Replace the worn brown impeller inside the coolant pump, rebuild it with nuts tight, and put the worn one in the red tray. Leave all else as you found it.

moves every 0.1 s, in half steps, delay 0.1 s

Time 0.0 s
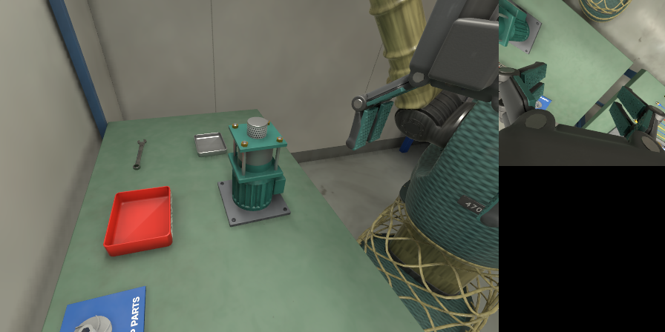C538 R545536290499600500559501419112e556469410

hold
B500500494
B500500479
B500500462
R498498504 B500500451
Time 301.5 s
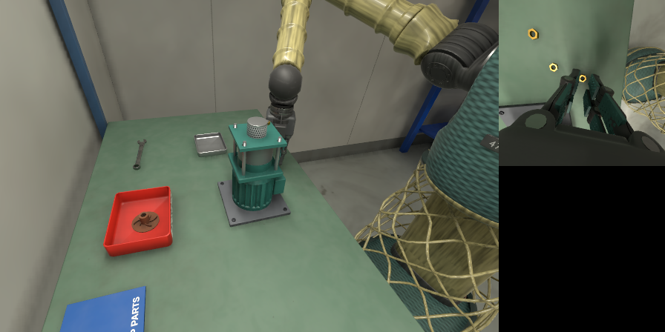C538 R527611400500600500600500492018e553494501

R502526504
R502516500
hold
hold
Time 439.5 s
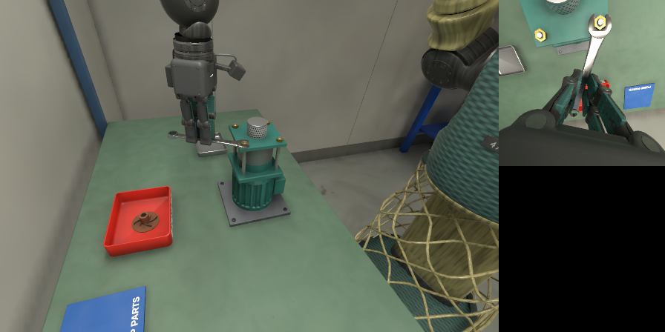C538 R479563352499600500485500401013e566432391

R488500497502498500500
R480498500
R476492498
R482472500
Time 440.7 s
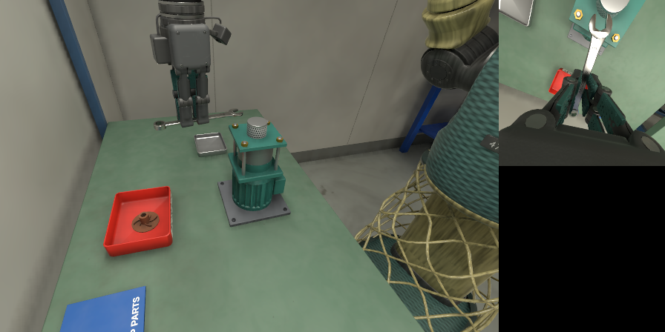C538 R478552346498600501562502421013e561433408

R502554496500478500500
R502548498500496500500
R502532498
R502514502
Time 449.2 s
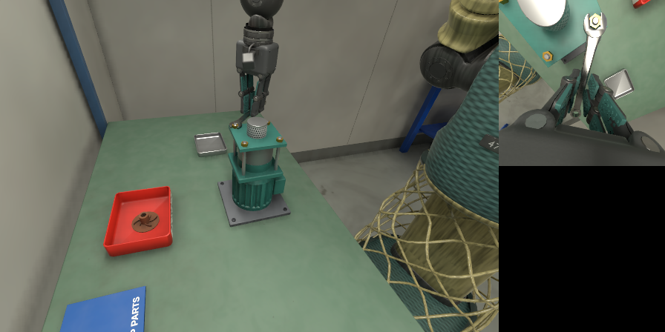C538 R506563388497600503415496552016e595424365

Re489478563
Re490480569
Re488482571
R521498490e488484573
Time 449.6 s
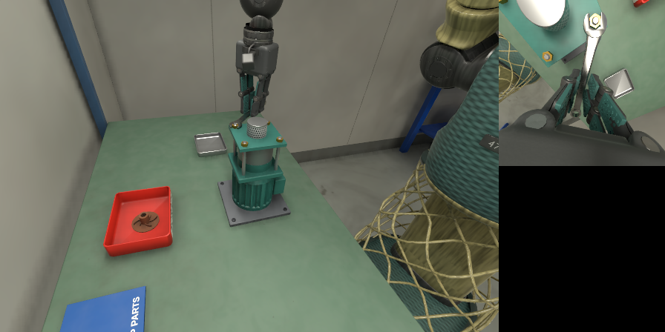C538 R506563388498600504415496552016e593420378

R521498488496512494500e486484573
Re486488573
Re486490573
Re486492575
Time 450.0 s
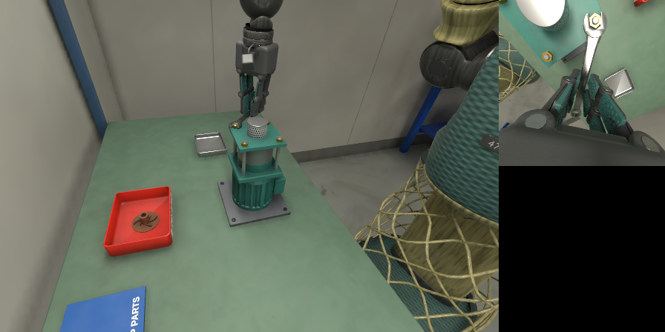C538 R506563388498600505415496553016e590417391

Re486494575
Re486498575
Re486500575
Re484502576
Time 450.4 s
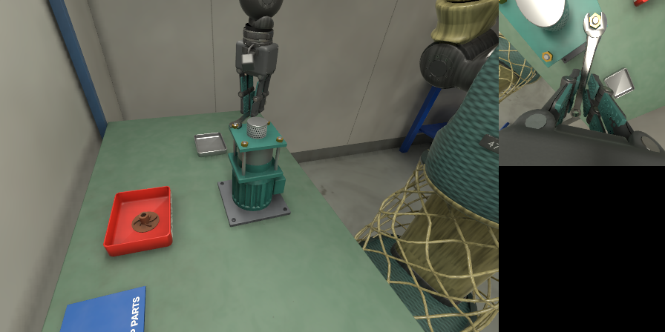C538 R506563388498600505415496553016e587417405

R521496490e484504578
Re483506580
Re483510580
Re483512580
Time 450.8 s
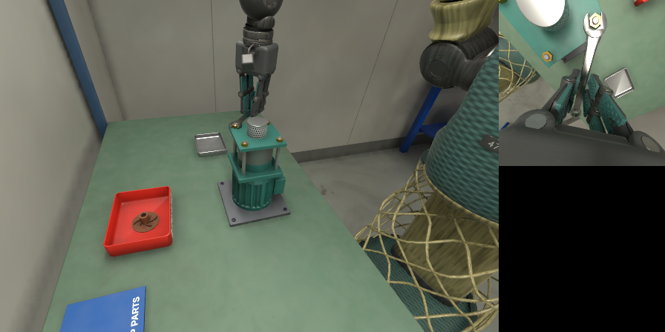C538 R506563388498600505415496553016e584418418

Re483516580
Re481518582
Re481522582
Re479524582
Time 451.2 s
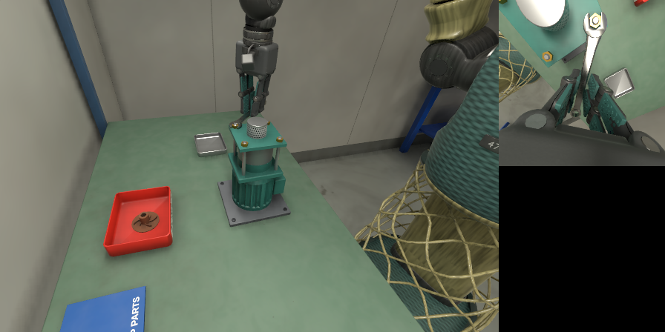C538 R506563388498600504415496553016e580421432

Re479528582
R517496493496504494500e477532580
R512496495496496494500e481530566
R504496500496492496500
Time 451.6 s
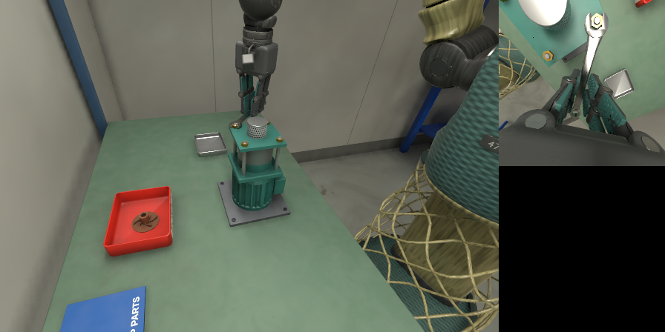C538 R506563388499600504413497548014e575427447

R500496502496490496500
R499496506498494498500
R501496512
R506496520
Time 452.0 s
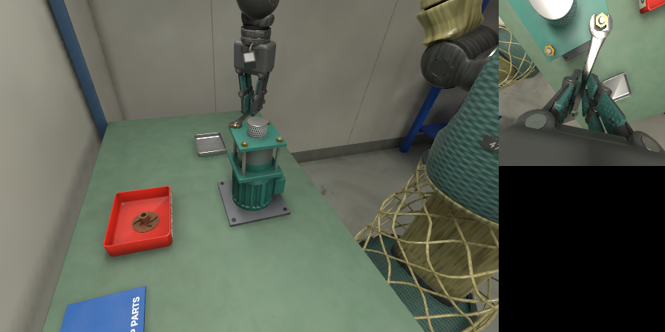C538 R506563390500600502410499544013e575429451

R506494524
R504474518e518498527
R502450506500498500500e524494526
R502444498500478500500e521500532
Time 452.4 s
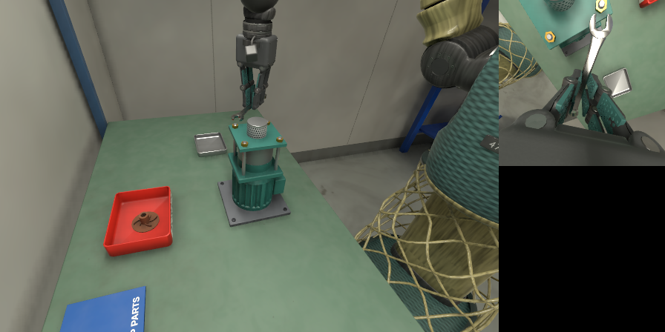C538 R506558393500600502410499544013e579428456

R502456496500452500500e508514546
R502472498500424498500e493534563
R506484498500404498500e480548574
R510490495500394500500e476556576
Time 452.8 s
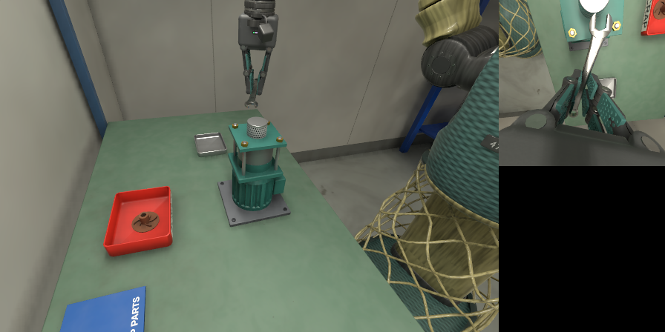C538 R507551393500600502400500492013e578434469

R515492493500394500500e478558568
R519494488500392500500e477558562
R521494488500392500500e477558556
R523498488500392500500e476558552
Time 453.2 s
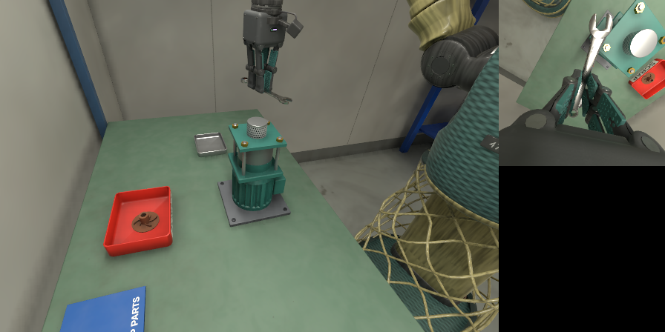C538 R511549391498600502437500423013e574447483

R525500486500392498500e476556544
R529500484500392498500e475554538
R531500483500392500500e479552534
R531500483500392500500e478548528
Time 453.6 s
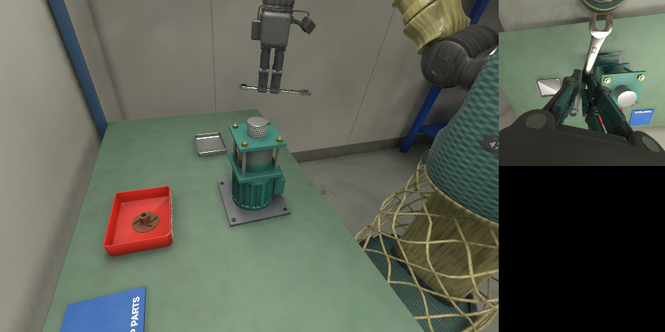C538 R517550388498600501512501401013e569458491

R531500483500392498500e478544522
R531500483500390498500e479542518
R531500483500390498500e481540516
R531500483500392498500e481536512
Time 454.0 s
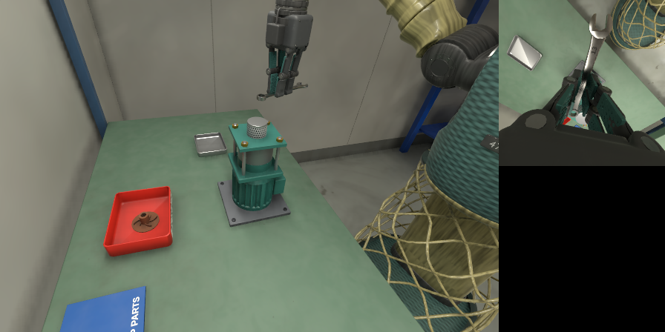C538 R523550384499600500581501441013e564467495

R531500483500392500500e481530508
R529500484500392500500e480528506
R527498486500394498500e482526504
R525500486500392498500e482526502
